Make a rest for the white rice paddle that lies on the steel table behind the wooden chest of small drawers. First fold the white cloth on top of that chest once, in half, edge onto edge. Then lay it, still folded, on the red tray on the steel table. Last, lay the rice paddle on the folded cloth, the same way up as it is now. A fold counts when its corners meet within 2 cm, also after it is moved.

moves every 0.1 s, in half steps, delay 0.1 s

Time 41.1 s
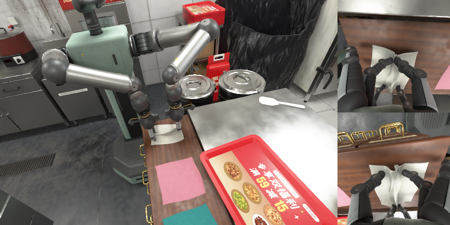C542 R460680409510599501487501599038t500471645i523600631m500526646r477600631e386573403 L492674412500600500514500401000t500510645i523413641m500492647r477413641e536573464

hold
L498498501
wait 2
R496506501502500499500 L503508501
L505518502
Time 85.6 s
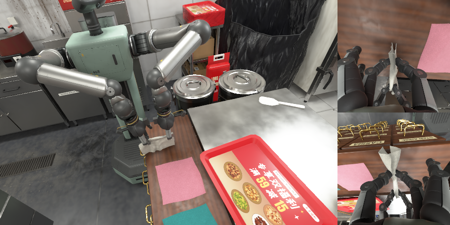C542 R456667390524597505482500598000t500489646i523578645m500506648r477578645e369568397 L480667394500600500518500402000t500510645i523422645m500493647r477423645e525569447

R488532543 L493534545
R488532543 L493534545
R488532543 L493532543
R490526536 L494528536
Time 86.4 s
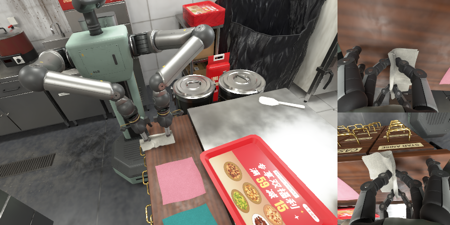C542 R454678403524597504482500598000t500489646i523578645m500506648r477578645e369573395 L478678407500600500518500402000t500510645i523422645m500493647r477423645e529574450

hold
R495500504t500508496i500502499m500488494r500502499 Lt500493497i500498499m500511495r500497499
Rt500496499i500512494m500504498r500511495 Lt500506499i500489494m500496498r500488494
Rt500482499i500514492m500521499r500516491 L500500504t500519500i500482489m500480500r500482490
Rt500477500i500520486m500527500r500518489 Lt500524500i500483489m500474500r500481487
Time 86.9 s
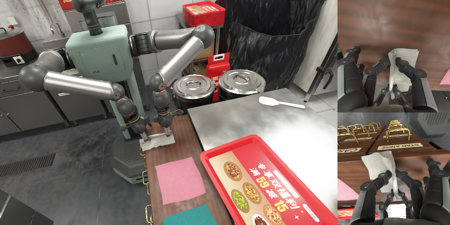C542 R453678403524597504482500598000t500488645i523581644m500506647r477581643e369573395 L478678407500600500518500402000t500511645i523419643m500493647r477419644e529574450

Rt500480500i500515489r500513491 Li500487491r500486489
Ri500511492r500510492 L498498501
Rt500495499 Li500495496r500493494
Li500496497r500493494
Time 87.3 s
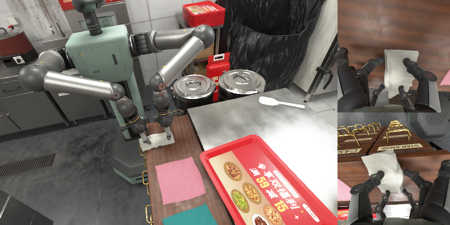C542 R453678403524597504482500598048t500466645i523602630m500532647r477601631e369573395 L478679408500600500518500402048t500533645i523401632m500468647r477402634e529574450

Ri500501499 Lr500496496
hold
R499498503i500502498 L497498503
R498498505 L498498505
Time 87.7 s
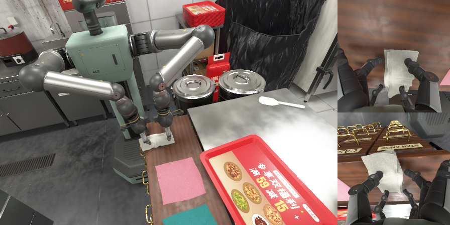C542 R453678403524597505482500598049t500466645i523601631m500533647r477601630e369573395 L478679408500600500518500402050t500534645i523397629m500467647r477398629e529574450

R497498510 L496498508
R496496512 L496496512
R495496517 L495496517
R494494519 L494494519
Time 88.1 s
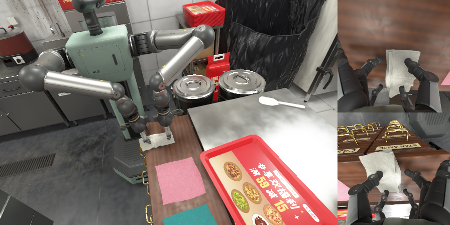C542 R453678405524597505482500598049t500466645i523601631m500533647r477601630e369573395 L478678409500600500518500402050t500535645i523397629m500467647r477398629e529574451

R493494522 L493494522
R493494522 L494494524
R493494522 L494492524
R494492524 L494490524
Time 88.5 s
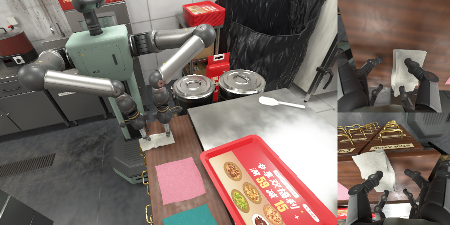C542 R452677410524597504482500598049t500466645i523601631m500533647r477601630e369572395 L477677414500600500518500402050t500535645i523397629m500467647r477398629e531574453

R495484521 L495484521
R497472514e500478506 L495474515
R498462505 L496462506
R499454498 L499454496
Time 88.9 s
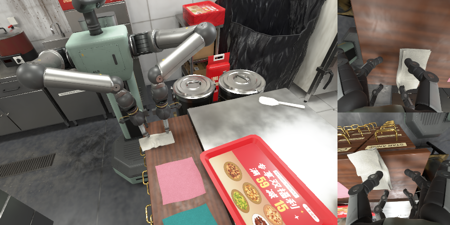C542 R451673413524597504482500598049t500466645i523601631m500533647r477601630e368568396 L476673418500600499518499402050t500535645i523397629m500467647r477398629e532572456

R498462494 L499460492
R499480496
hold
hold
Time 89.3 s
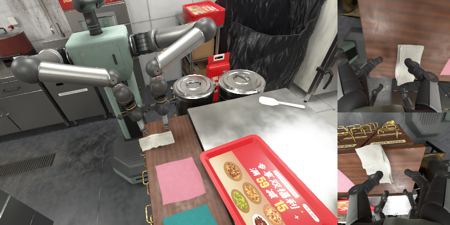C542 R452666412524597504482500598049t500466645i523601631m500533647r477601630e367565397 L476667416500600500518500402050t500535645i523397629m500467647r477398629e532570457

hold
R467480497t500497500m500503499 L487494494504514494500t500503500m500497500e476482470
R437462491 L475490484508528488500e453468441
R415456482499504503500m500503500 L465488479510534486500e434454431
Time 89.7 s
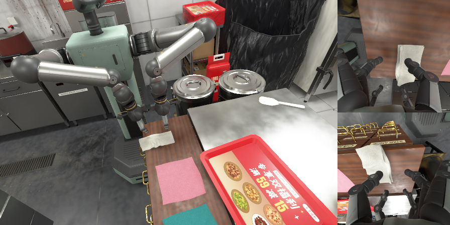C542 R448664412524597504482500598052t500465645i523601631m500534647r477601630e360562396 L475667415503600502511501401052t500535645i523397629m500466647r477398629e527566451

R406464483500506506500 L463490480510534486500e427452435
R407470485501508508500 L470492481510534486500
R407470485499508509500 L472496483510534486500
R405472484499508509500 L475498486508534486500e433482452
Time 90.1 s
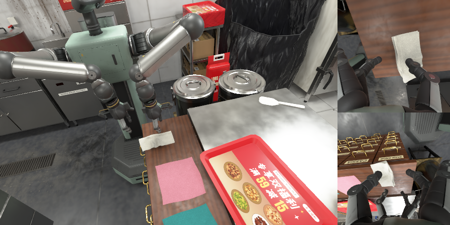C542 R427656407520598503487500599055t500463645i523601631m500536647r477601630e342556397 L468665411515599507485509402055t500537645i523397629m500464647r477398629e511559437

R405472484501508508500 L477498489508532486500e425470459
R405472486501508508500 L476498487510532486500e424474462
R405472484499508509500e424478526 L475500486510534486500e427486463
R406472483501508508500e426482530 L475502486510534486500
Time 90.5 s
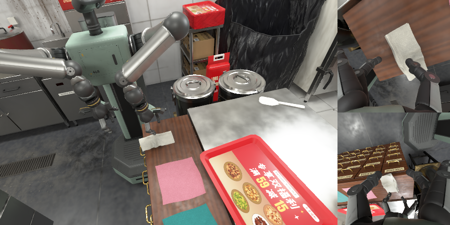C542 R406650404515599502493499600055t500463645i523601631m500536647r477601630e324552401 L463665407527596509463519409055t500537645i523397629m500464647r477398629e495553429

R406472483501508508500e424488530 L475502486510534486500
R407472485499506509500e427492533 L474502486510534488500e416484475
R405472486499508509500e428494537 L474500486508534486500e412480481
R407472485499508509500e431496538 L474500486508532486500e421494482
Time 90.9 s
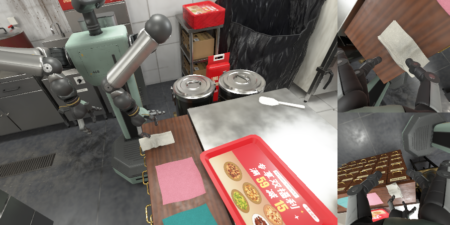C542 R386645400509600501498499600056t500463645i523601631m500536647r477601630e306549409 L458666404540592507443531424055t500537645i523397629m500464647r477398629e477551424

R406472483499508509500e434500541 L474502486510532486500
R408472483501508508500e439502542 L478504487510534486500
R409472485501508508500e448496545 L481504488508534486500
R420476487499506509500e461486544 L481504490508534486500
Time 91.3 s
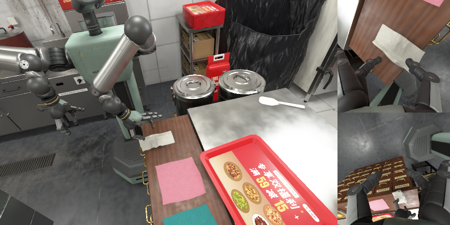C542 R367639396505600501504499600056t500463645i523601631m500536647r477601630e295550417 L453666401549587503431541440055t500537645i523397629m500464647r477398629e465551421

R437480491498506507500e475490535 L482508492510534488500
R469486497 L479520489510532488500
R491494499 L476532487508530486500
L479548489507530489500
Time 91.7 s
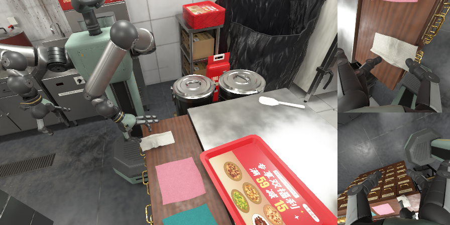C542 R353635394501600500508500600056t500463645i523601631m500536647r477601630e287548425 L448670398558581495423553465055t500537645i523397629m500464647r477398629e448556419

R503500501501500502500 L484556491507528489500e455558482
L495550498505522492500
L504540500504518494500
L517524505503510497500
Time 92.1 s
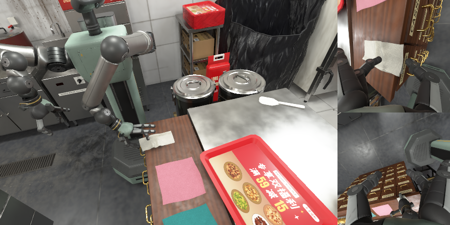C542 R353635394500600501508499600056t500463645i523601631m500536647r477601630e288548424 L445681396563577487422561483055t500537645i523397629m500464647r477398629e441566416

L522508507
L517500506
L508498504498500501500
hold
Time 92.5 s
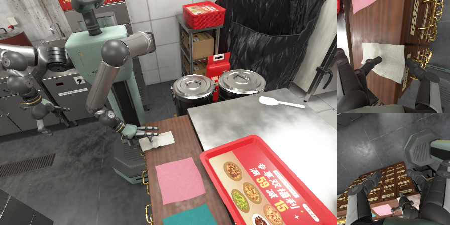C542 R353635394500600500508500600056t500463645i523601631m500536647r477601630e288548424 L449683396563576486422561486055t500537645i523397629m500464647r477398629e442567416

hold
hold
hold
R505498502 L505498502
hold
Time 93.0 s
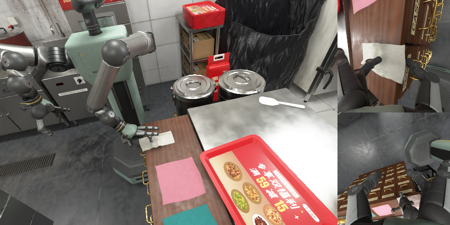C542 R353635394500600500508500600056t500463645i523601631m500536647r477601630e288548424 L449683396563576486422561486055t500537645i523397629m500464647r477398629e443567416

R503496503
hold
hold
L494498502t500498500m500502500
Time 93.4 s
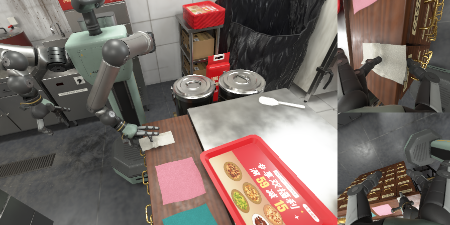C542 R354635394500600500508500600056t500463645i523601631m500536647r477601630e288548424 L449683396563576486422561485055t500537645i523397629m500464647r477398629e443567416

L489496500t500495500m500505500
L492496501m500505500
L496496501t500495500m500505500
L499496503t500494500m500506500
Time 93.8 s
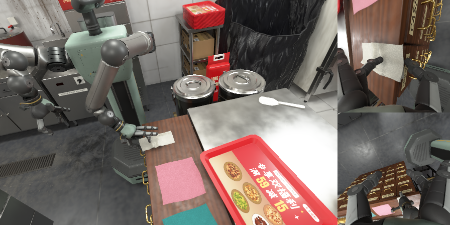C542 R353635394500600500508500600056t500463645i523601631m500536647r477601630e288548424 L447683396563576486422561485046t500533645i523397629m500469647r477398629e441567416

L498496501t500494500m500506500
L498496501t500494500m500506500
L498494501t500494500m500506500
L499494503t500494500m500506500
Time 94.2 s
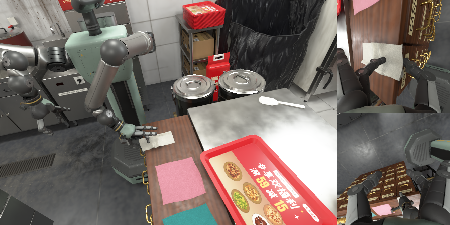C542 R354635394500600500508500600056t500463645i523601631m500536647r477601630e288548424 L446682396563576486422561485033t500527645i523397629m500476647r477398629e441566416

L499496503t500494500m500506500
L498496501t500494500m500506500
L498496501t500494500m500506500
L499496503t500494500m500506500
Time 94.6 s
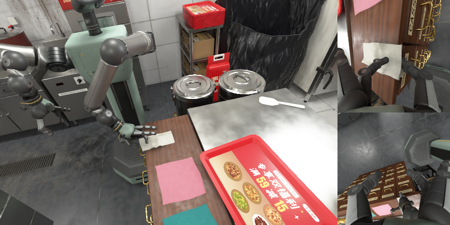C542 R354635394500600500508500600056t500463645i523601631m500536647r477601630e288548424 L446681396563576486422561485019t500520645i523397629m500483647r477398629e441566416

L499496503t500494500m500506500
L499496503t500494500m500506500
L499496503t500494500m500506500
L499496503t500494500m500506500
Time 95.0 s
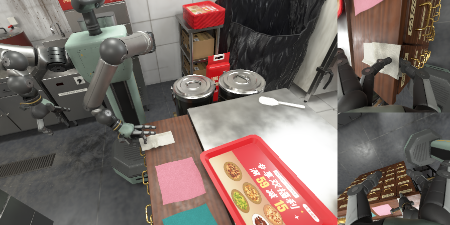C542 R354635394500600500508500600056t500463645i523601631m500536647r477601630e288548424 L445680396563576485422561485006t500513645i523397629m500490647r477398629e441565417

L501496502t500494500m500506500
L501494502t500494500m500506500
Lt500494499m500507499
Lt500493499
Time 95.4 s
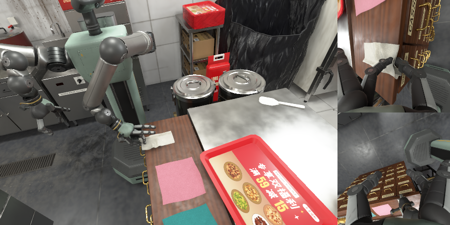C542 R354635394500600500508500600056t500463645i523601631m500536647r477601630e288548424 L445680396563576485422561485000t500510646i523397629m500492648r477398629e441565417

Lt500494498m500508497
Lt500491496i500502502m500514494r500503503
Lt500488494i500506505m500519491r500505504
L501498502t500487494i500507506m500520490r500506505
Li500506505r500506505
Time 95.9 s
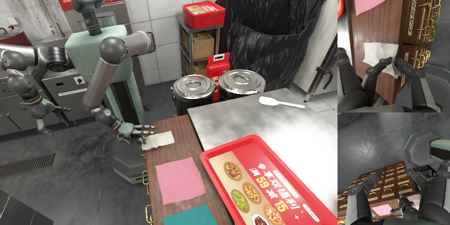C542 R354635394500600500508500600056t500463645i523601631m500536647r477601630e288548424 L445680396563576486422561486000t500509646i523402633m500492649r477402633e441565417

L503496501i500506505r500506505
L507480502500500504500i500506505r500507505
L511462502497500510500i500506504r500507504
R503498503 L520442503497500514500r500507504
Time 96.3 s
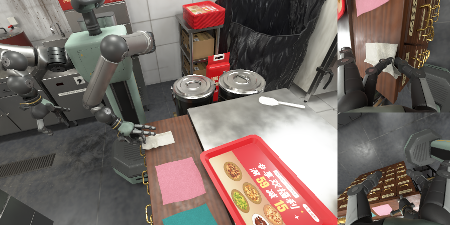C542 R353635394500600501508499600056t500463645i523601631m500536647r477601630e288548424 L446676396560578485420559485000t500509646i523409639m500493649r477410638e445560418

L527430505498500518500i500504502r500507504
L536420504497500520500i500505503r500507504
L542420504497500520500i500506503r500507504
L550418503495500521500i500505503r500507503e611428564
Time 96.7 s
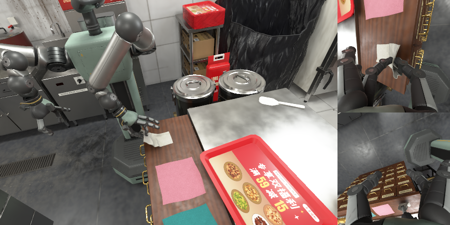C542 R354635394500600501508499600056t500463645i523601631m500536647r477601630e288548424 L453659396549586483413546484000t500509646i523415642m500493649r477418643e466544425

L559416504496500525500i500504502e623436580
L566416506496500525500i500504502
L572420503496500523500
L576428493495500521500
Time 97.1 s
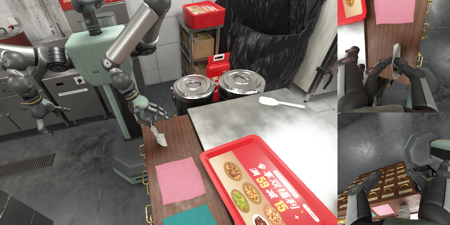C542 R354635394500600500508500600056t500463645i523601631m500536647r477601630e288548424 L466642396532592479406529483000t500509646i523419644m500493649r477423645e493533445

L581438483497500520500i500502501m500519491
L582454468499502513500e586530554
L584470456500502506500e558534525
L582484446501502502500
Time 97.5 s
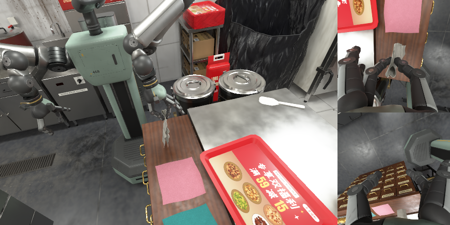C542 R354635394500600500508500600056t500463645i523601631m500536647r477601630e288548424 L484631389521595478403518484000t500509646i523421645m500493649r477423645e513537459

L582488440498502501500
L580492441498502501500e519528489
L582492440498502501500e519534482
L582492440499502503500
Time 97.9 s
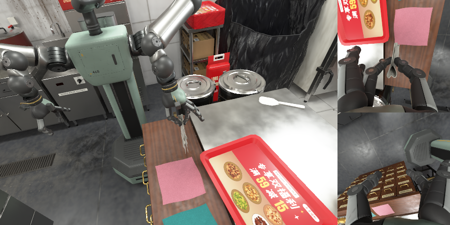C542 R354635394500600500508500600056t500463645i523601631m500536647r477601630e288548424 L502629375519595477402516486000t500509646i523421645m500493649r477423645e518543457

L580492441
L577492442498504501500e499530468
L575492443e496532465
L567494452498502501500
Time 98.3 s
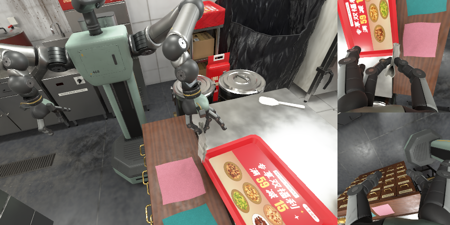C542 R354635394500600500508500600056t500463645i523601631m500536647r477601630e288548424 L520628361517596477402515488000t500509646i523421645m500493649r477423645e517549451

L556492460
L542492470498502501500
L528494479
L516496490
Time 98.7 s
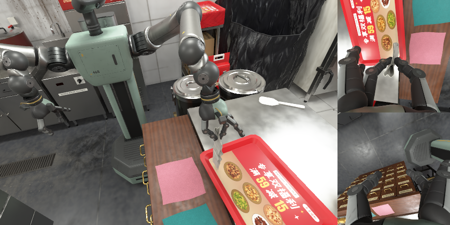C542 R354635394500600500508500600056t500463645i523601631m500536647r477601630e288548424 L530627353516596476402514489000t500509646i523421645m500493649r477423645e514551446

hold
L499498503
hold
hold
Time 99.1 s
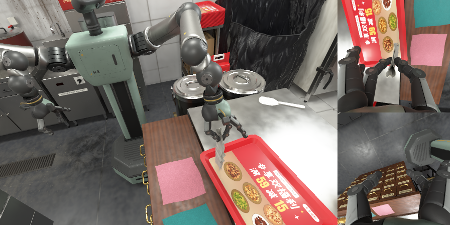C542 R354635394500600500508500600056t500463645i523601631m500536647r477601630e288548424 L531627353516596476402514489000t500509646i523421645m500493649r477423645e514551445

hold
hold
L497498503
hold
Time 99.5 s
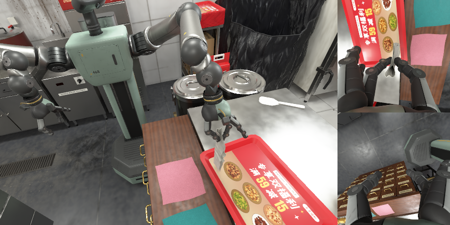C542 R354635394500600500508500600056t500463645i523601631m500536647r477601630e288548424 L530627353516596476402514489000t500509646i523421645m500493649r477423645e514551445

hold
hold
hold
hold
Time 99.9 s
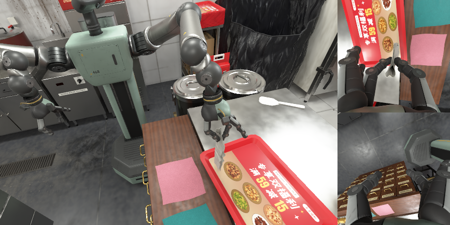C542 R354635394500600500508500600056t500463645i523601631m500536647r477601630e288548424 L530627353516596476402514489000t500509646i523421645m500493649r477423645e514551445

hold
hold
hold
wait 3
L509516501
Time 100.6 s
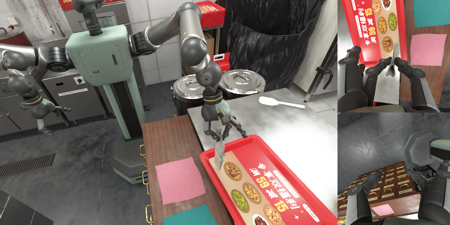C542 R354635394500600500508500600056t500463645i523601631m500536647r477601630e288548424 L530627353516596476402514489000t500509646i523421645m500493649r477423645e514551445

L521532499
L534546500e517540487
L541550502
L544554505
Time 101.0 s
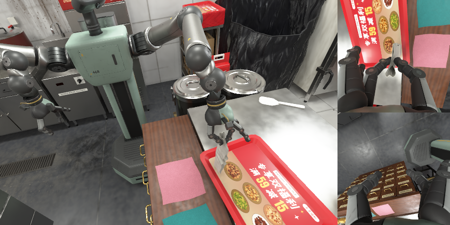C542 R354635394500600500508500600056t500463645i523601631m500536647r477601630e288548424 L536635352516596476402514489000t500509646i523421645m500493649r477423645e517558444

L545548507
L543546507
L546548509
L546548509
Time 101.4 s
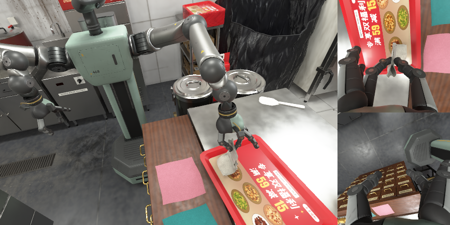C542 R354635394500600500508500600056t500463645i523601631m500536647r477601630e288548424 L546646353516596476402514489000t500509646i523421645m500493649r477423645e521564444

L546548509
L546548509
L548548508
L550544507
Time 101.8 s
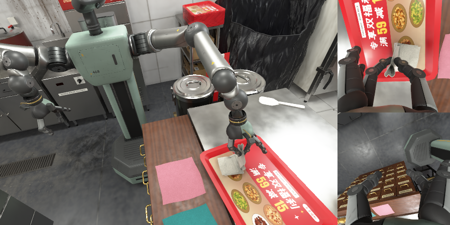C542 R354635394500600500508500600056t500463645i523601631m500536647r477601630e288548424 L557658355516596476402514489000t500509646i523421645m500493649r477423645e522572442

L550542509
L550540509
L550538509
L543532507
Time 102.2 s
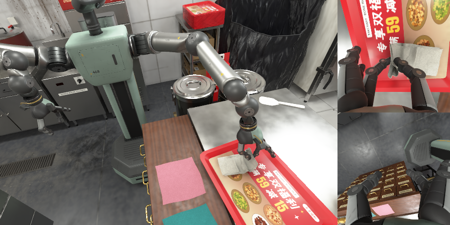C542 R354635394500600500508500600056t500463645i523601631m500536647r477601630e288548424 L568668356516596476402513489000t500509646i523421645m500493649r477423645e521581439

L532524505
L516512503
hold
hold
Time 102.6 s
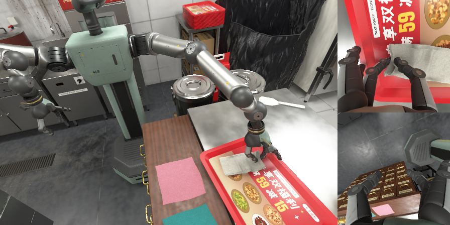C542 R354635394500600500508500600056t500463645i523601631m500536647r477601630e288548424 L574673356516596476402513489000t500509646i523421645m500493649r477423645e520586437

hold
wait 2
Lt500491495i500498499m500516492r500497499
L500498504t500502498i500489494m500501496r500488494
Lt500516499i500485491m500485498r500485492
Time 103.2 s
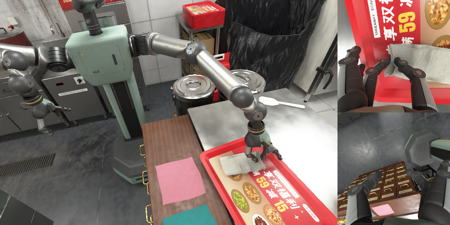C542 R354635394500600500508500600056t500463645i523601631m500536647r477601630e288548424 L574673356516596476402514489000t500509646i523421645m500493649r477422645e520586437

Lt500520499i500482488m500480499r500482489
Lt500518500i500485489m500480500r500485489
Lm500489500r500490492
Lt500505500
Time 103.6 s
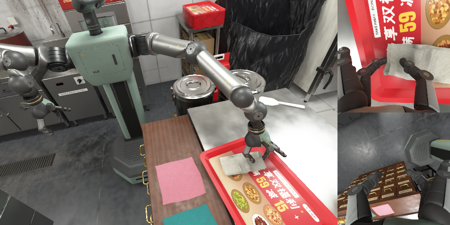C542 R354635394500600500508500600056t500463645i523601631m500536647r477601630e288548424 L575673357516596476402514489035t500527645i523400632m500474647r477401632e520586437

Lm500499500r500496496
L499496503
L501496502
L503496503
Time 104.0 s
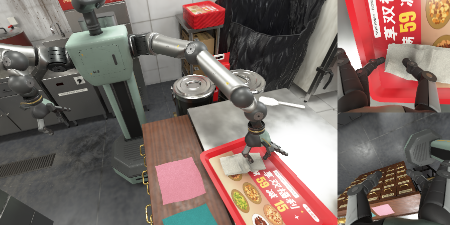C542 R354635394500600500508500600056t500463645i523601631m500536647r477601630e288548424 L575673357516596476402514489040t500530645i523398630m500472647r477401632e520586437

L508494504
L513494506
L515496507
L517498506
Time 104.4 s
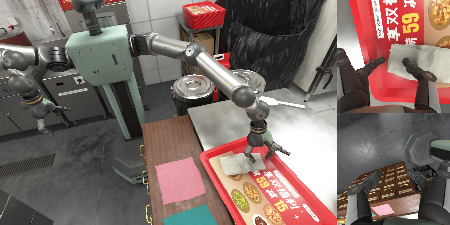C542 R354635394500600500508500600056t500463645i523601631m500536647r477601630e288548424 L577672357516596476402514489040t500530645i523398630m500472647r477401632e519588435

L518496504
L514492503e483530483
L507486506e491512493
L500478506e500492500
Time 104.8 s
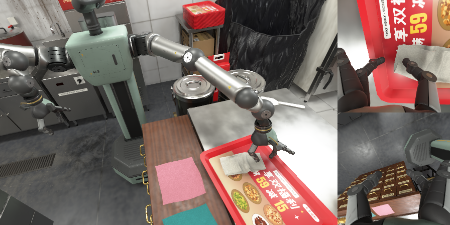C542 R354635394500600500508500600056t500463645i523601631m500536647r477601630e288548424 L581672357516596476402513489040t500530645i523398630m500472647r477401632e517592433

L496470506497500499500
L491464510500494500500
L484456521502482499500
L471452532502474499500
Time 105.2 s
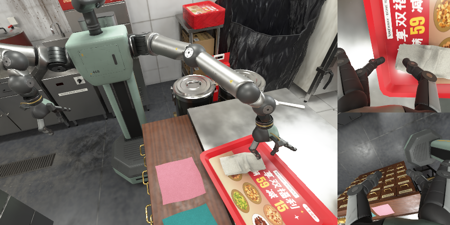C542 R354635394500600500508500600056t500463645i523601631m500536647r477601630e288548424 L581665358517596476402514485040t500530645i523398630m500472647r477401632e519583436

L461450544500470500500
L463460539500476500500
L480482520501488502500
L493496505
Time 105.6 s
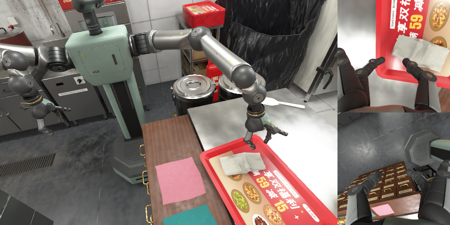C542 R354635394500600500508500600056t500463645i523601631m500536647r477601630e288548424 L574656366522595479407514467040t500530645i523398630m500472647r477401632e526573447

hold
hold
L516500526498494501500t500501500m500499500
L536500553497488499500
